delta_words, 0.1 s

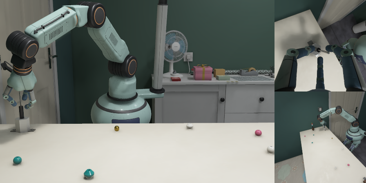R -432 235 1019, -27 84 47, 85 -2 53, 35, tips 0 -25 146, 22 13 146, -22 12 146. Base. Camera 349, 0 19 98, 100 1 0

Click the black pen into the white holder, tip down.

R left 1 down 1 near 1 tipnear 10 cw 12 tipright 5 close 3t500503500i497498500m503499500 B500500500
